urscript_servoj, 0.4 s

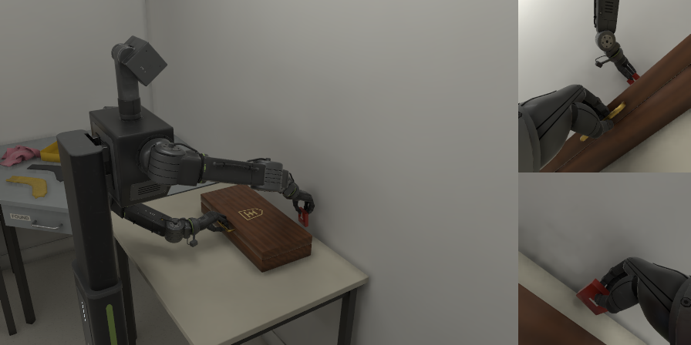R joints 76 15 -111 63 36 -45 86, 668 -74 113, 13 -1 -99, 99 -3 13, 9, tips 13 30 103, 17 53 105, 3 52 104, -11 50 102, -23 50 92. L joints -10 19 -54 98 -93 -54 104, 389 42 68, 76 -3 -65, -65 2 -76, 0, tips 12 -34 103, 17 -46 105, 3 -47 105, -11 -47 102, -24 -45 92. Torso joints 840. Base. Camera -394 -1358 1048, 50 75 -42, 84 -55 2
servoj([1.3236, 0.2587, -1.9446, 1.0937, 0.6264, -0.7770, 1.5024]) # right
rq_move(225) # right
set_thumb([0.013, 0.030, 0.103]) # right
set_index([0.017, 0.053, 0.105]) # right
set_middle([0.003, 0.052, 0.104]) # right
set_ring([-0.011, 0.050, 0.102]) # right
set_little([-0.023, 0.050, 0.092]) # right
servoj([-0.1826, 0.3363, -0.9412, 1.7161, -1.6300, -0.9406, 1.8204]) # left
rq_move(254) # left
set_thumb([0.012, -0.034, 0.103]) # left
set_index([0.017, -0.046, 0.105]) # left
set_middle([0.003, -0.047, 0.105]) # left
set_ring([-0.011, -0.047, 0.102]) # left
set_little([-0.024, -0.045, 0.092]) # left
set_torso([0.840])
set_base([0.000, 0.000, 0.0000])

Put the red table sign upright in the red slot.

servoj([1.4043, 0.3392, -1.9430, 1.2696, 0.6495, -0.8591, 1.5156]) # right
rq_move(254) # right
set_thumb([0.014, 0.044, 0.098]) # right
set_index([0.017, 0.044, 0.102]) # right
set_middle([0.003, 0.049, 0.103]) # right
set_ring([-0.011, 0.049, 0.102]) # right
servoj([-0.1848, 0.3374, -0.9418, 1.7180, -1.6311, -0.9426, 1.8244]) # left
rq_move(255) # left
set_thumb([0.013, -0.043, 0.099]) # left
set_index([0.017, -0.045, 0.104]) # left
set_middle([0.003, -0.046, 0.104]) # left
set_ring([-0.010, -0.044, 0.100]) # left
set_little([-0.025, -0.044, 0.091]) # left
set_base([0.000, 0.000, -0.0002])
